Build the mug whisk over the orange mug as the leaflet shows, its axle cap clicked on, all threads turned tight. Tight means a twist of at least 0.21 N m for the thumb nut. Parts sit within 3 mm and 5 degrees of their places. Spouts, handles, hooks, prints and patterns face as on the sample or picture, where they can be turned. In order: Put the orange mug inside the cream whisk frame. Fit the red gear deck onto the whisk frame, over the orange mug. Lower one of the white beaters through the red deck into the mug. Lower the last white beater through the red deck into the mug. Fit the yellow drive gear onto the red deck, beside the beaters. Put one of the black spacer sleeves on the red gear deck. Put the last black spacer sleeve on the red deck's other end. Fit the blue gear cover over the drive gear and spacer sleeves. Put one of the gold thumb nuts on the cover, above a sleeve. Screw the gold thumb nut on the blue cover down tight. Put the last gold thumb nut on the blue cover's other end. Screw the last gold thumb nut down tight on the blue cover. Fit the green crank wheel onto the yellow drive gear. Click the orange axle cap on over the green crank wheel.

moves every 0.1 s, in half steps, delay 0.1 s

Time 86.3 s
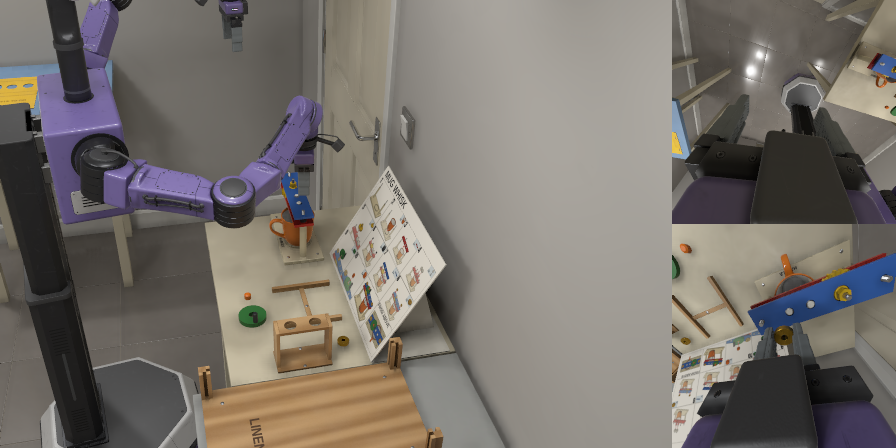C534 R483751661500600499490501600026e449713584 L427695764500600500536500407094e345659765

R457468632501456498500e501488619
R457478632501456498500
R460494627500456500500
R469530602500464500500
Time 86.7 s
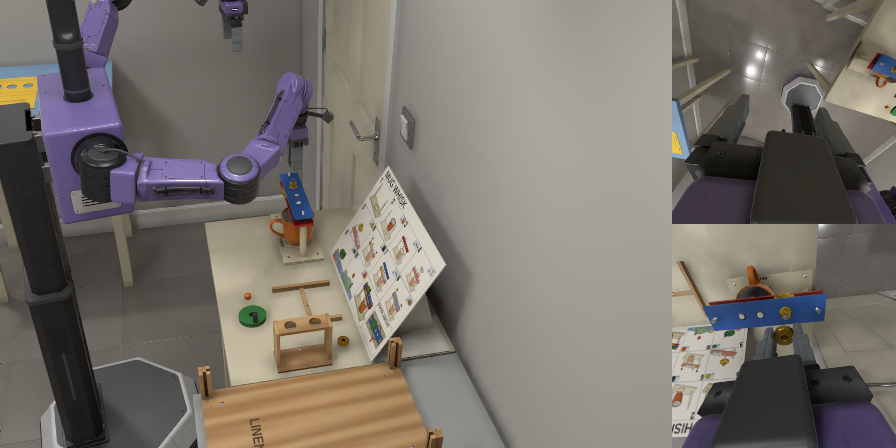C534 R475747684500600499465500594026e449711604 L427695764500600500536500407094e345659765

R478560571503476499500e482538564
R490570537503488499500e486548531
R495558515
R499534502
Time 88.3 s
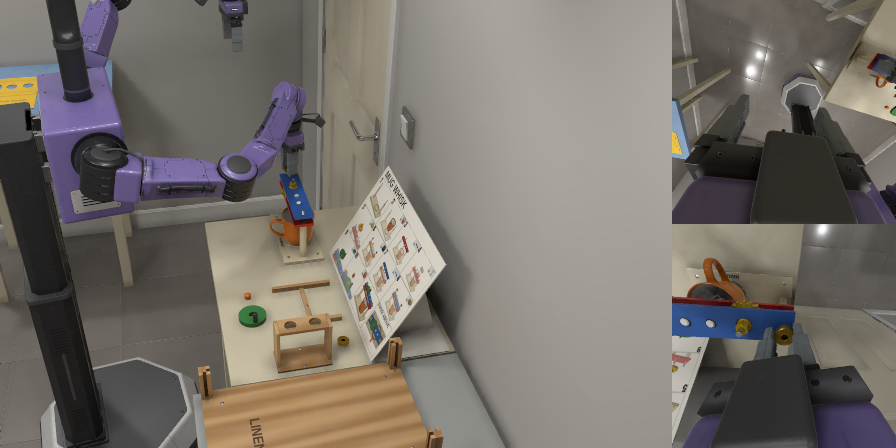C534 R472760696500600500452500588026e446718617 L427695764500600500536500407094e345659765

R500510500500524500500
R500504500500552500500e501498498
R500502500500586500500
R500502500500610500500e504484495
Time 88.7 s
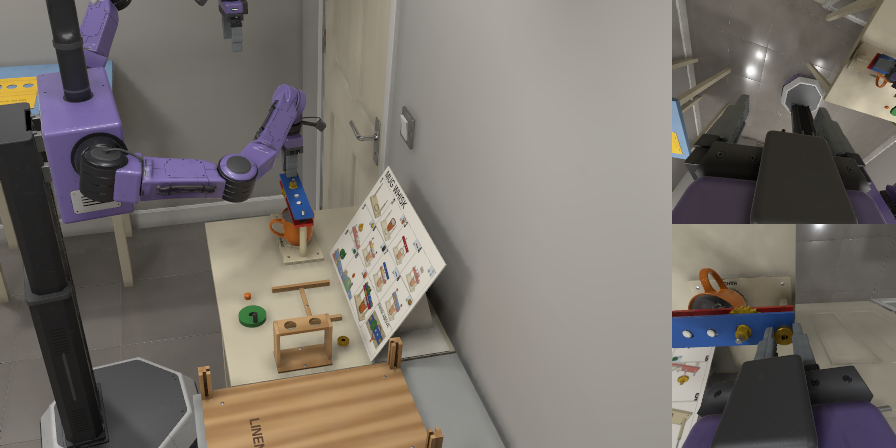C534 R472761696500600500468500595025e446718617 L427695764500600500536500407094e345659765

R500502500500626500500
R500502500500630500500e505476498
R500502500500632500500
R500502500500632500500e503478497
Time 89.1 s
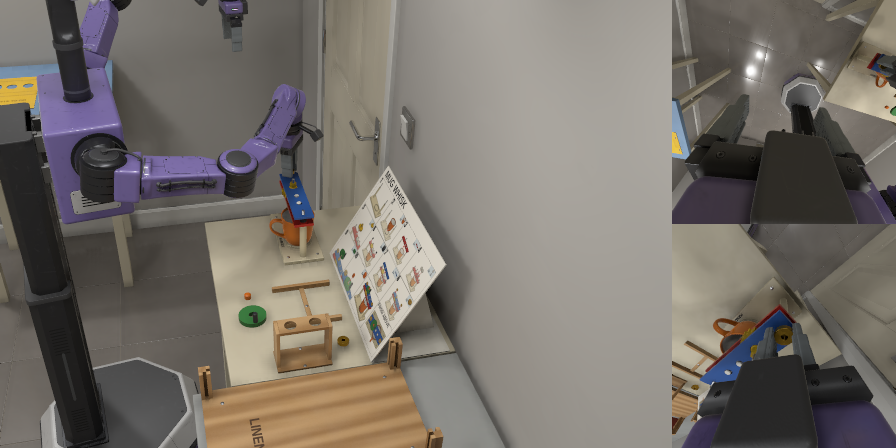C534 R472761696500600500538500593025e447714616 L427695764500600500536500407094e345659765

R500502500500632500500
R500502500500632500500e503476499
R499502502500632500500
R499502502500632500500e501476503
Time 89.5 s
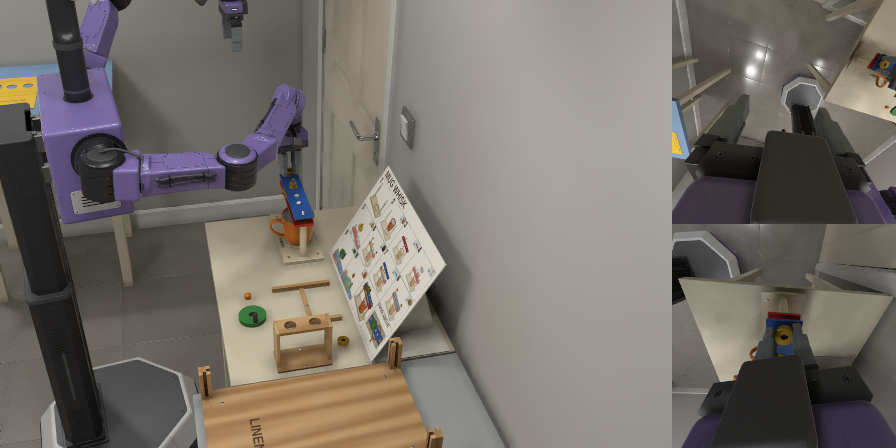C534 R472761696500600500592500540025e447710616 L427695764500600500536500407094e345659765

R499502502500632500500
R499502502502632501500e501476498
R499502502502632501500
R502502501502632501500e500474500
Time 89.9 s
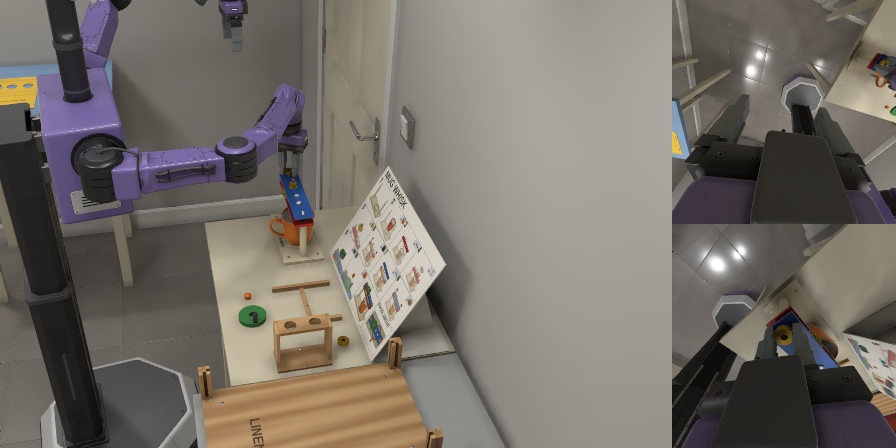C534 R472762696500600500594500465025e447705616 L427695764500600500536500407094e345659765

R502502501500632500500
R502502501500632500500e498474505
R502502501500632500500
R502502501500632500500e496474505
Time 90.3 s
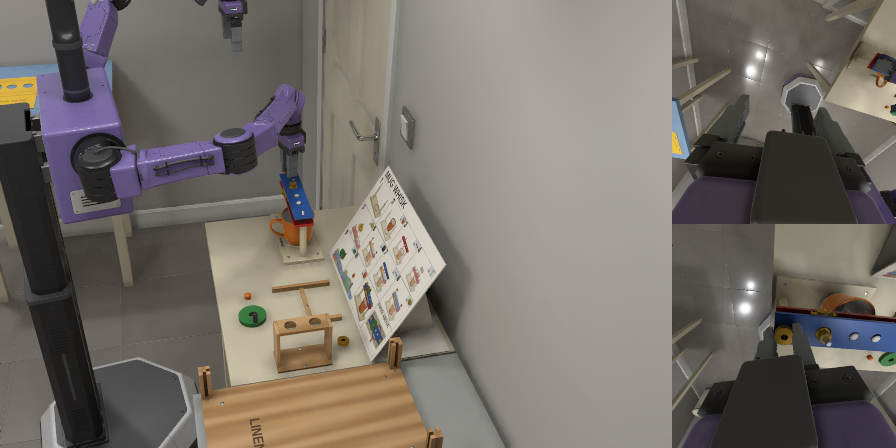C534 R471762696500600500542500409025e447700616 L427695764500600500536500407094e345659765

R502502501500632500500
R502502501502632501500e496474505
R502502501500632500500
R502502501500630500500e493474506
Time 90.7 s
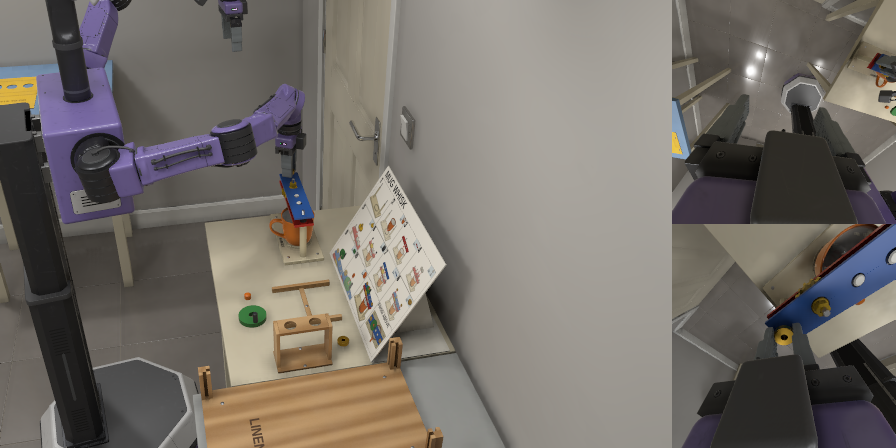C534 R471762696500600500467500406025e446695617 L427695764500600500536500407094e345659765

R502502501500616500500
R502502501500594500500
R501502498500560500500
hold
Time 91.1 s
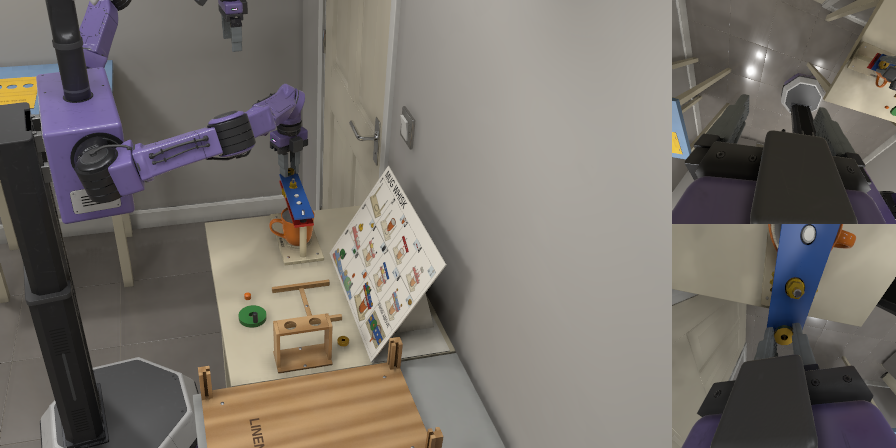C534 R472762696500600500417500445025e445690619 L427695764500600500536500407094e345659765

hold
hold
hold
R501502498500500500514
hold
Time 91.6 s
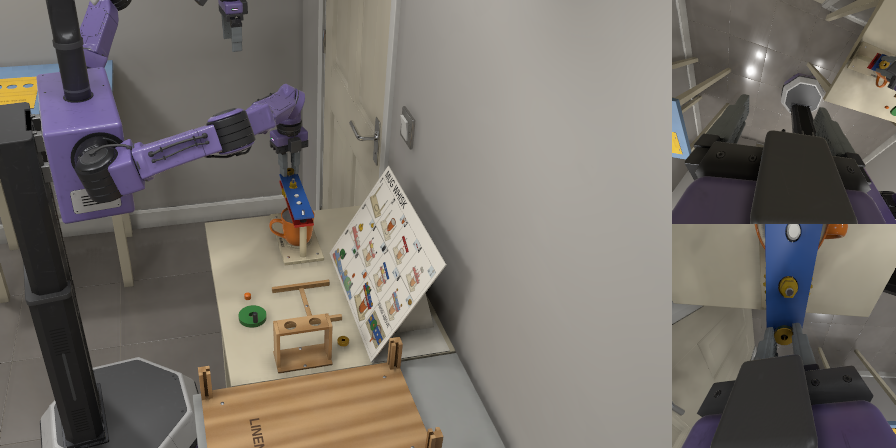C534 R472762696500600500413500451025e445689619 L427695764500600500536500407094e345659765

hold
hold
R499498502500486500500e503510499
R499498502500460500500
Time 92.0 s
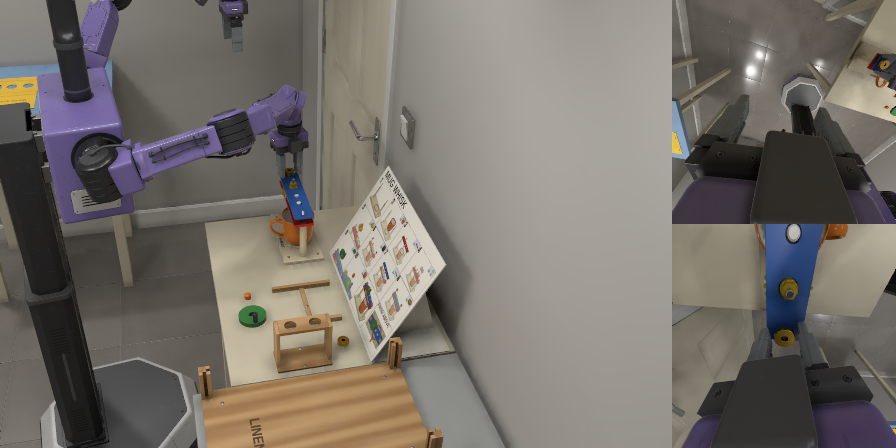C534 R472762696500600500412500452039e445689619 L427695764500600500536500407094e345659765

R500500500500428500500
R501500498500400500500e508526493
R500500500500380500500
R500500500500372500500e508534493
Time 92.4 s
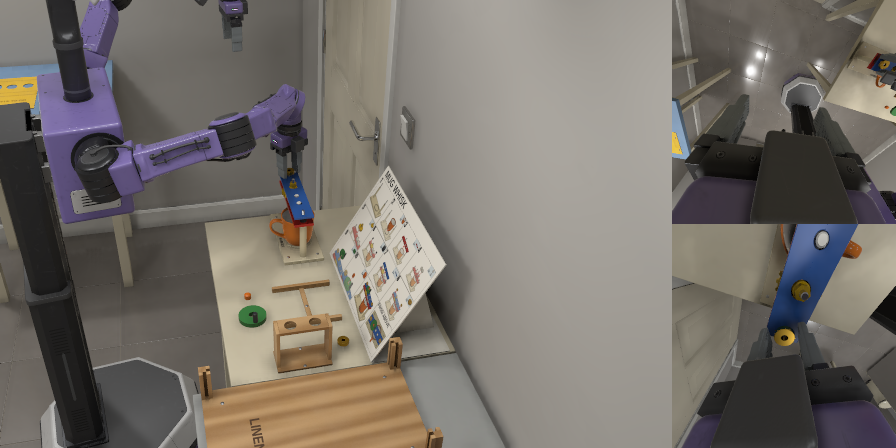C534 R472762696500600500434500425039e445691618 L427695764500600500536500407094e345659765

R500500500501368498500
R500500500500368500500e506534492
R500500500500368500500
R500500500500368500500e504534495
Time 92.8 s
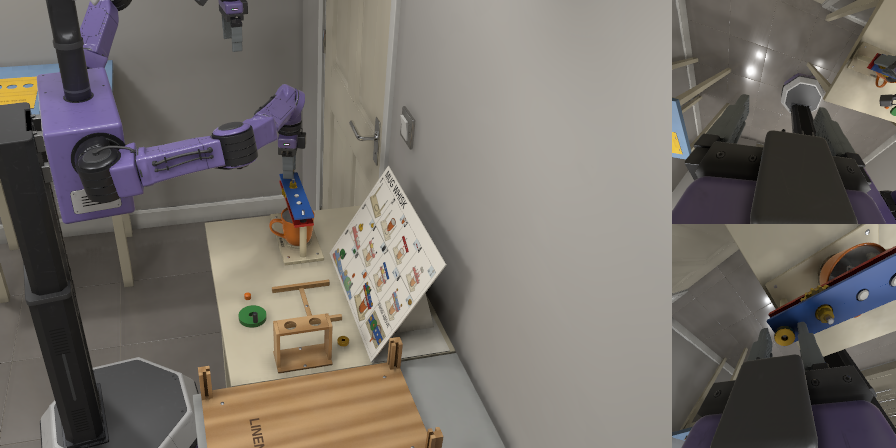C534 R472762696500600500503500400039e447697617 L427695764500600500536500407094e345659765

R500500500500368500500
R498500499500368500500e503536497
R500500500500368500500
R498500499500368500500e501534498 Le502502501
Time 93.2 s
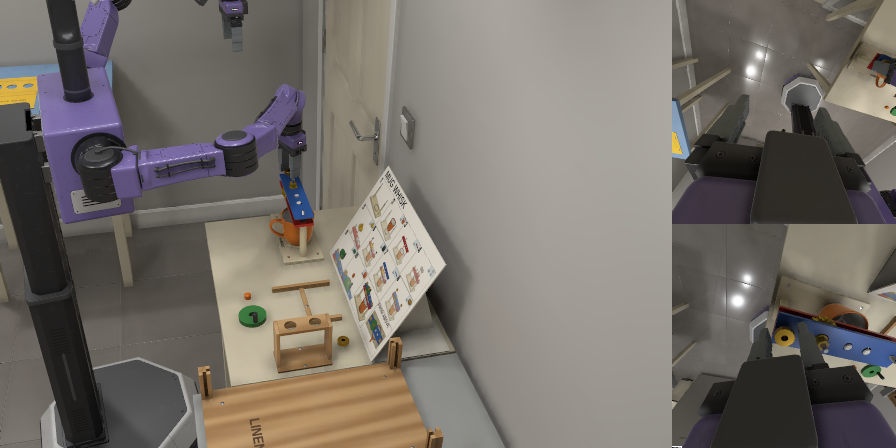C534 R472762696500600500572500431039e447702616 L427695764500600500536500407094e345659765

R501500498500368500500
R500500500500368500500e499528502
R500500500500368500500
R500500500500368500500e497530501
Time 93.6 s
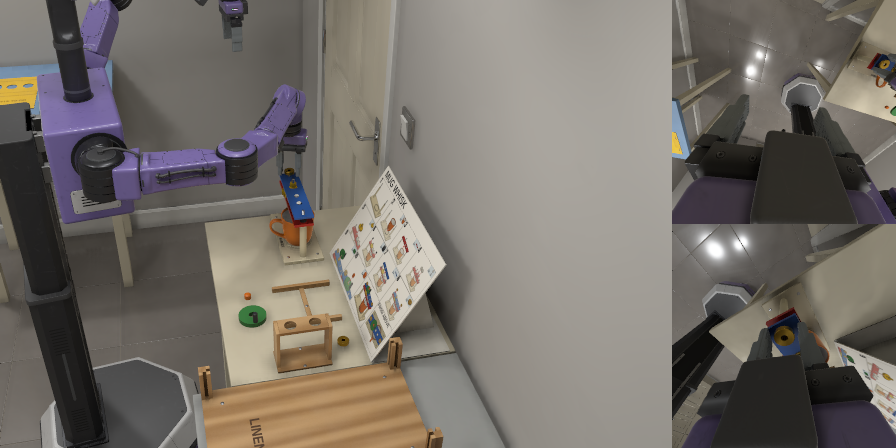C534 R472762696500600500600500501039e447707616 L427695764500600500536500407094e345659765

R500498500501368498500
R498500499500368500500e497530503
R500500500500368500500
R500500500500368500500e494534504
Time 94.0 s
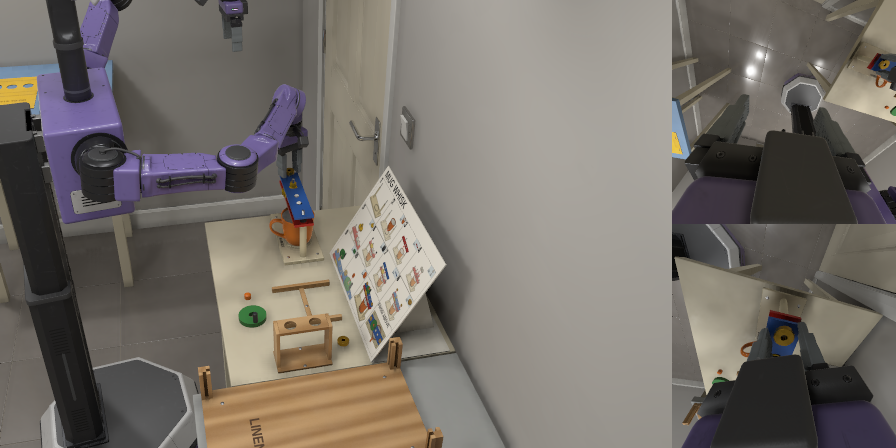C534 R472762696500600500571500570039e447711616 L427695764500600500536500407094e345659765

R500500500501368498500
R500500500501368498500e495530502
R500500500500368500500
R498500499500368500500e494526508
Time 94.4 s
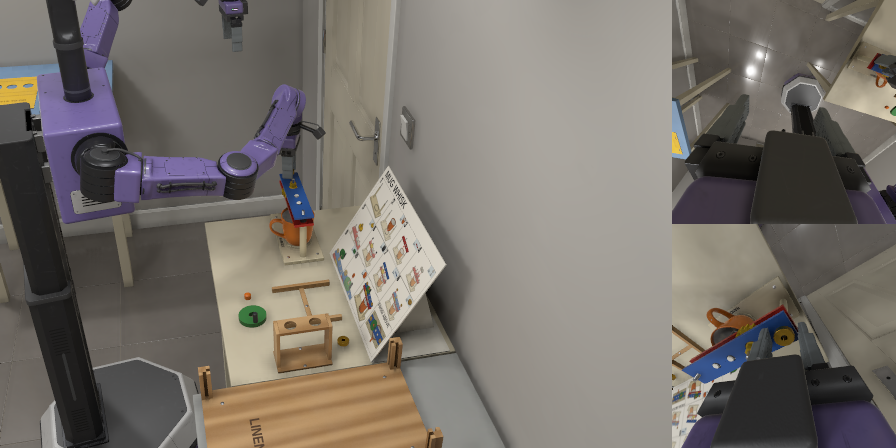C534 R472762696500600500501500600039e446716617 L427695764500600500536500407094e345659765

R500500500500368500500
R500500500500368500500e491526505
R500500500500376500500
R498500499500392500500e493520506
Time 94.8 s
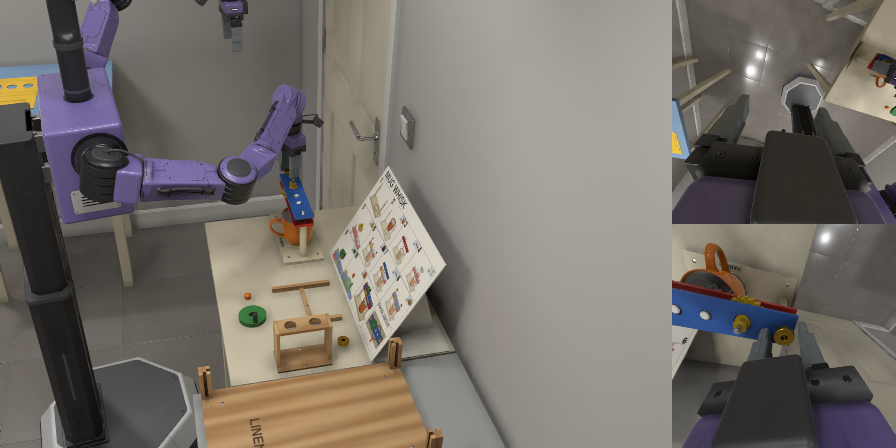C534 R472762696500600500431500573039e445720618 L427695764500600500536500407094e345659765

R501500498500422500500
R500500500500456500500
R500500500
hold
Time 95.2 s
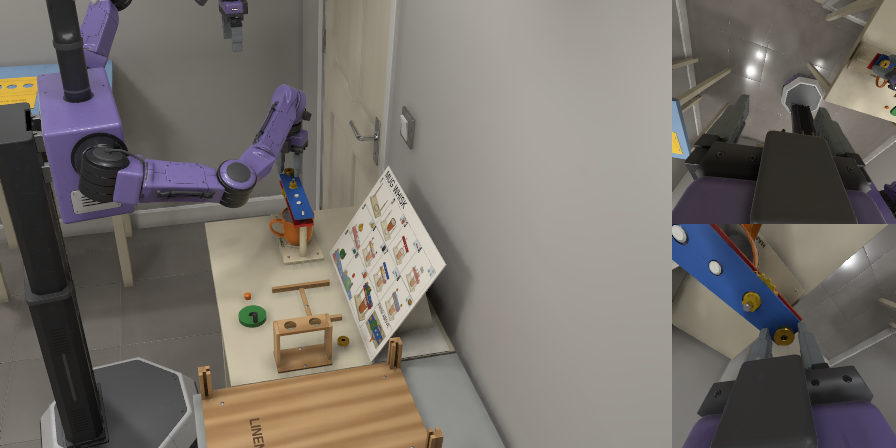C534 R472762696500600500404500529039e444723619 L427695764500600500536500407094e345659765

R500498500500500500471
hold
hold
hold
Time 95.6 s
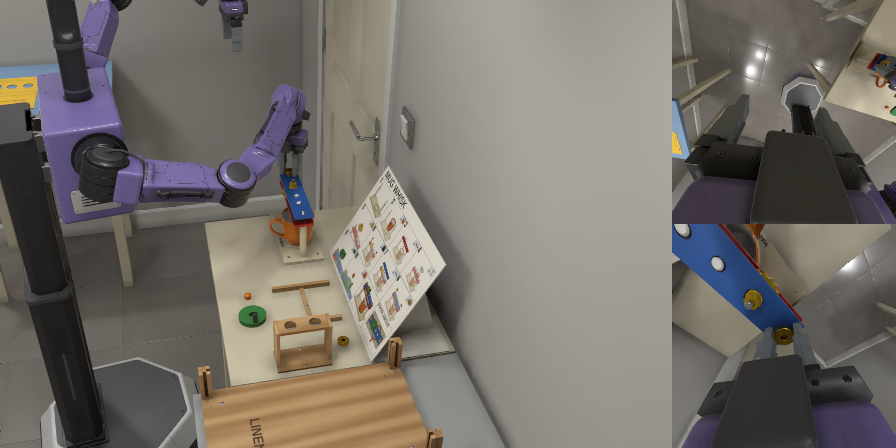C534 R472762696500600500404500527025e444723619 L427695764500600500536500407094e345659765

R498500499500514500500
R498500499500538500500e502498496
R498500499500572500500
R498500499500600500500e505486494
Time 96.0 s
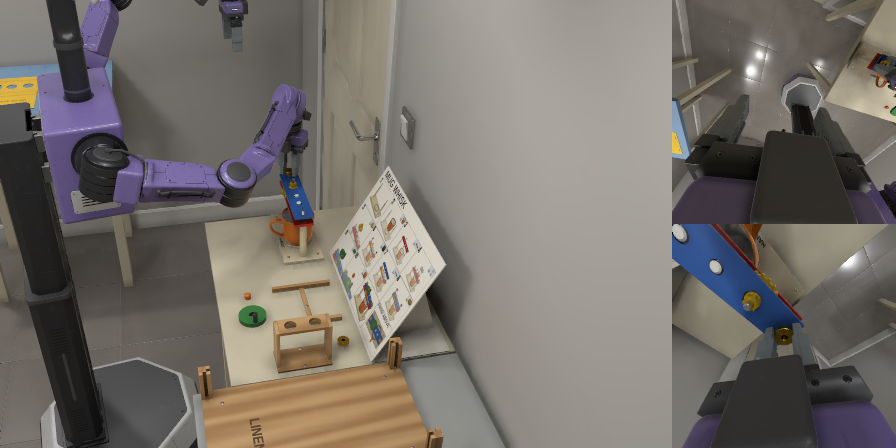C534 R472762696500600500406500534025e444722618 L427695764500600500536500407094e345659765

R498500499500620500500
R498500499500628500500e506480492
R498500499500632500500
R498500499500632500500e506480496
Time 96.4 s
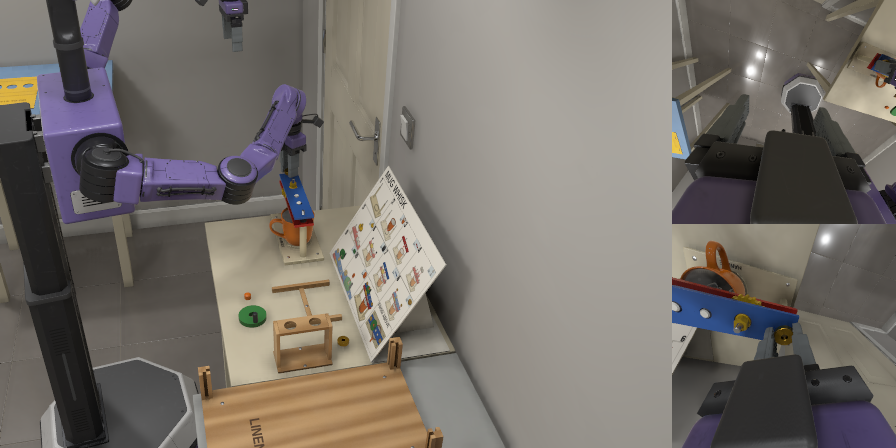C534 R472762696500600500445500583025e445719617 L427695764500600500536500407094e345659765

R498500499500632500500
R498500499500632500500e505478498
R498500499500632500500
R498500499500632500500e504478500
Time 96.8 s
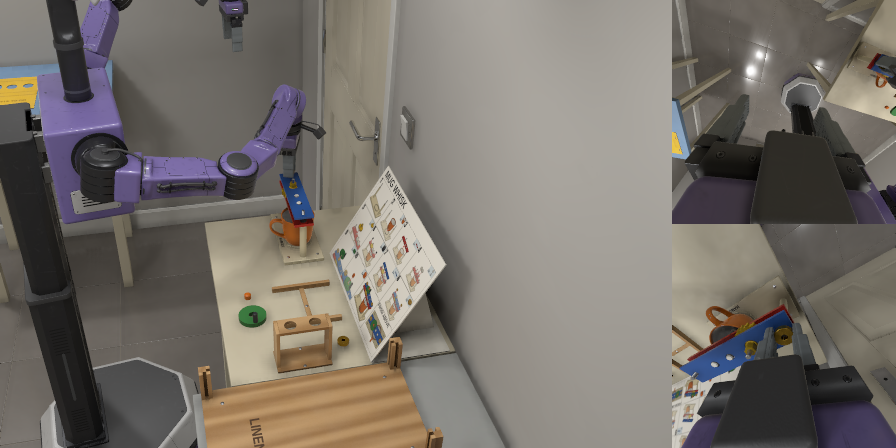C534 R472762696500600500518500598025e447715616 L427695764500600500536500407094e346659765

R498500499500632500500
R498500499500634500500e504478502
R498500499500634500500
R500500500499632502500e501474498
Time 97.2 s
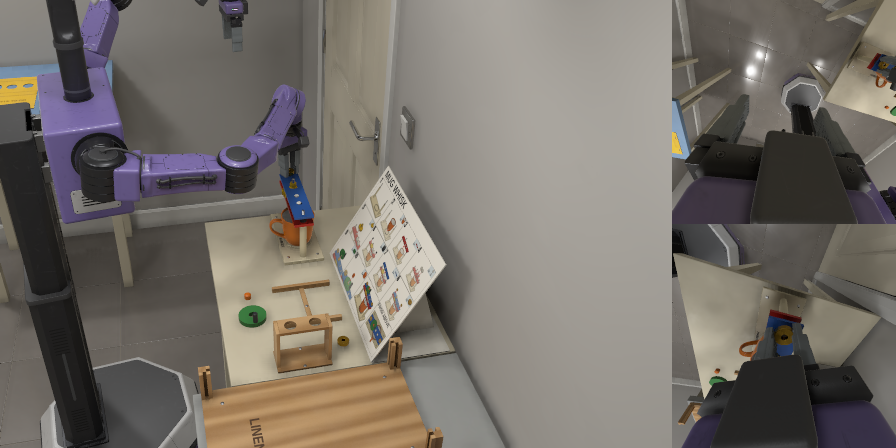C534 R472762696500600500582500557025e447711616 L427695764500600500536500407094e345659765

R499500502500632500500
R499500502500632500500e501474503
R500500500500632500500
R500500500500632500500e499472502
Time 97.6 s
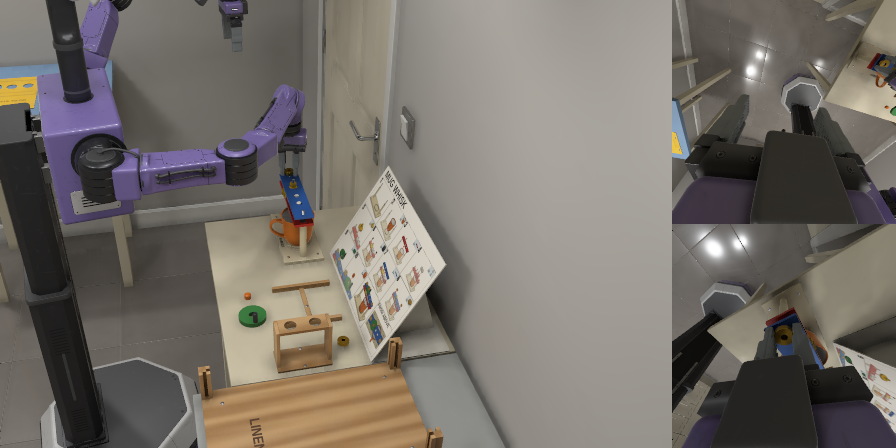C534 R472762696500600500599500484025e447706616 L427695764500600500536500407094e346659765

R500500500500632500500
R500500500500634500500e498476504
R500500500500634500500
R500500500500632500500
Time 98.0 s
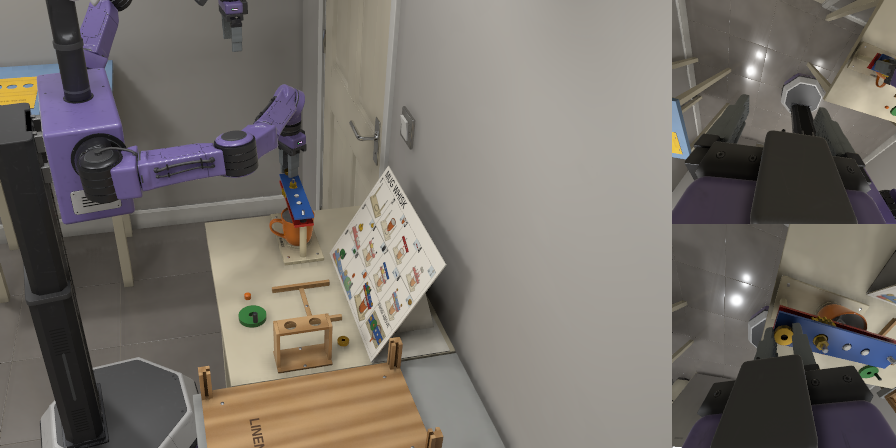C534 R472762696500600500559500419025e447701616 L427695764500600500536500407094e346659765

R500500500500632500500e496472505
R500500500500632500500
R500500500500632500500
R500500500500632500500e493472506
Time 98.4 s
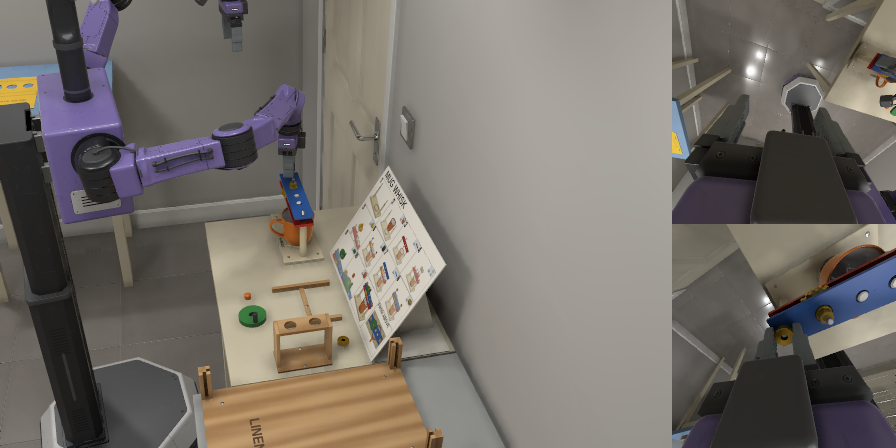C534 R472762696500600500486500401025e446696617 L427695764500600500536500407094e345659765

R500500500500624500500
R500500500500608500500
R500500500500578500500
R500500500500544500500
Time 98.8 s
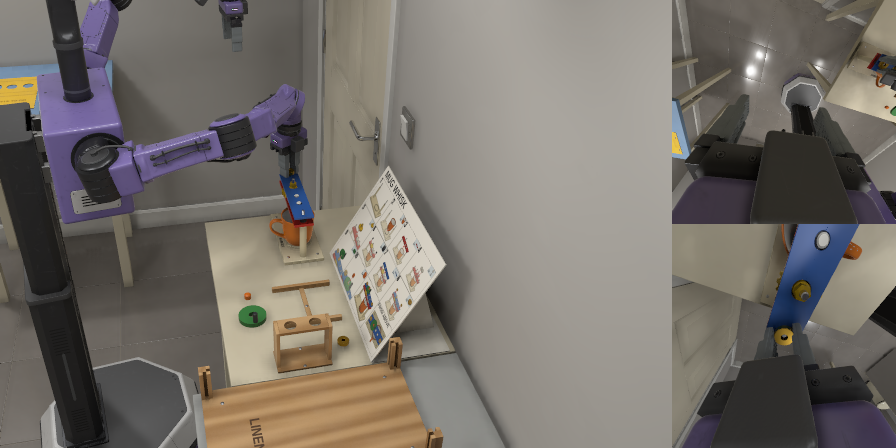C534 R472762696500600500424500436025e445691618 L427695764500600500536500407094e345659765

hold
hold
hold
R500500500500500500514
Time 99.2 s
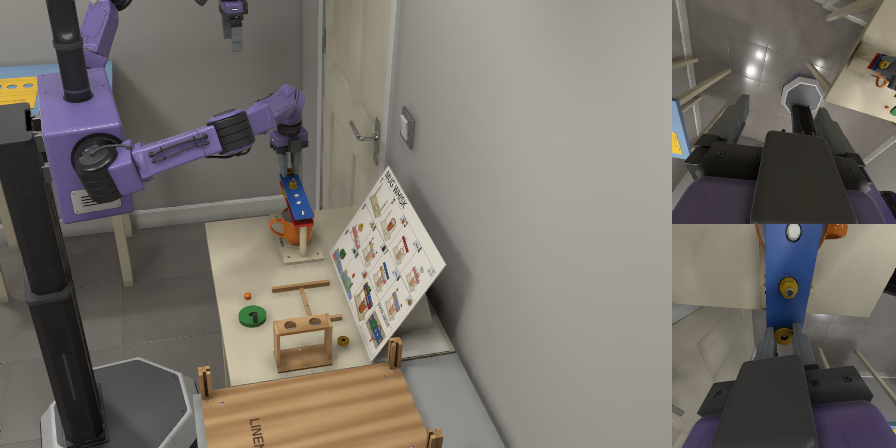C534 R472762696500600500413500452025e444689619 L427695764500600500536500407094e345659765

hold
hold
hold
R500500500500496500500
R500500500500474500500e503512493
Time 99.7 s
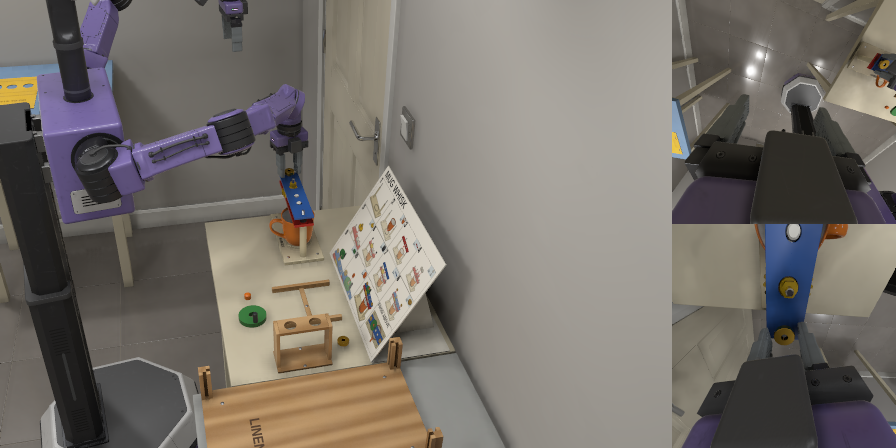C534 R472762696500600500413500452039e444689619 L427695764500600500536500407094e345659765

R500500500500446500500
R501500498500412500500
R501500498500388500500e508528488
R501500498500374500500
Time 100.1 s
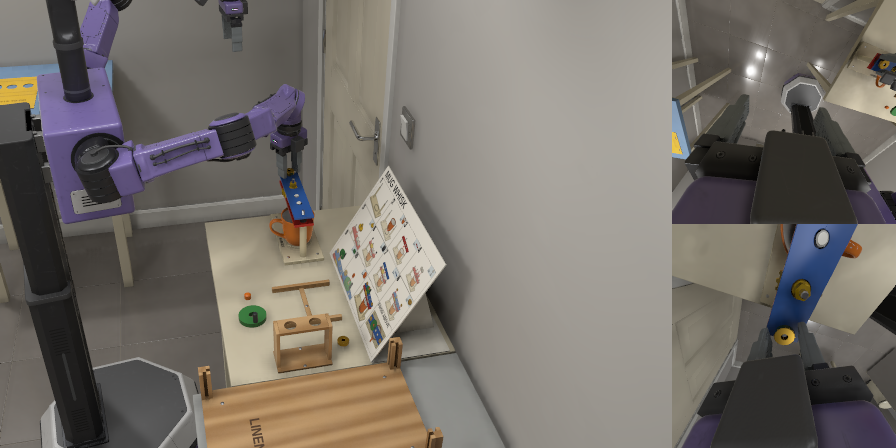C534 R472762696500600500434500425039e445691618 L427695764500600500536500407094e345659765

R498500499500370500500e509536491
R500500500500368500500
R500500500500368500500e505534489
R500500500500368500500
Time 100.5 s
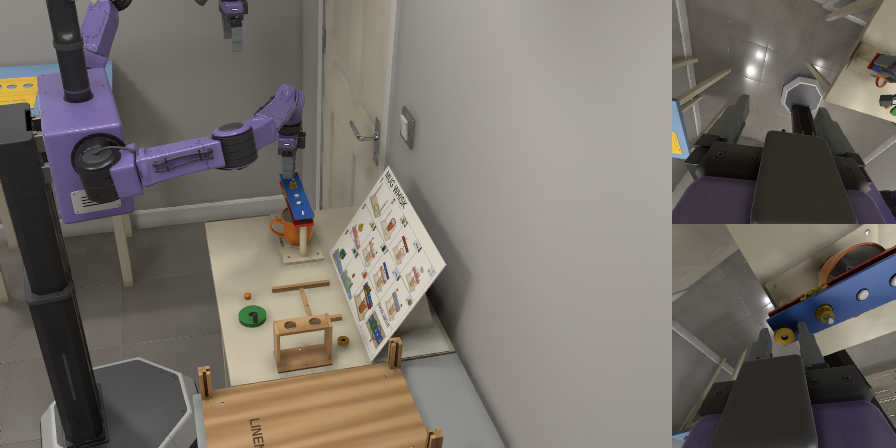C534 R472762696500600500504500400039e446696617 L427695764500600500536500407094e345659765

R498500499500368500500e504532495
R500500500500368500500
R500500500500368500500e503532499
R500500500500368500500
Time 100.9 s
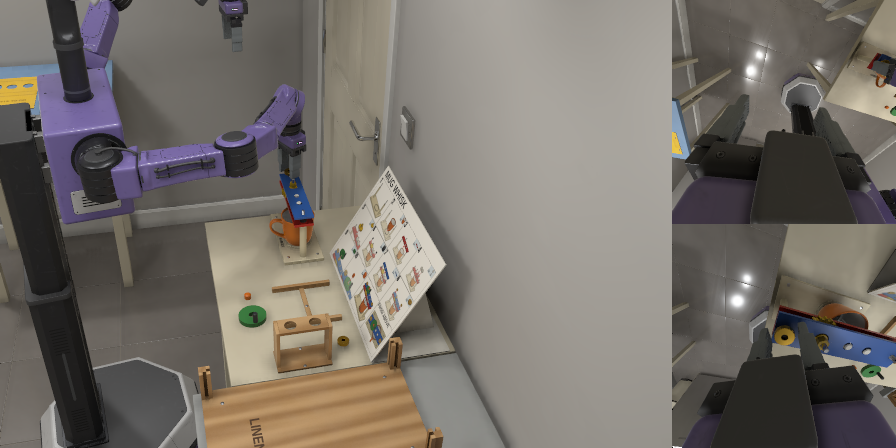C534 R472762696500600500572500431039e447702616 L427695764500600500536500407094e346659765

R500500500500368500500e500532500
R500500500500368500500
R500500500500368500500e498534499
R500500500500368500500
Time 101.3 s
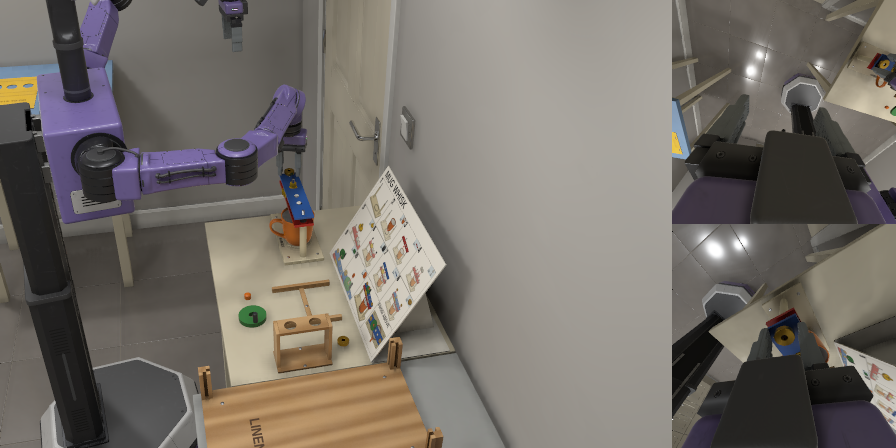C534 R472762696500600500600500501039e447707616 L427695764500600500536500407094e345659765

R498502499500368500500e497532501
R498500499500368500500
R500500500500368500500e495532502
R500500500500368500500
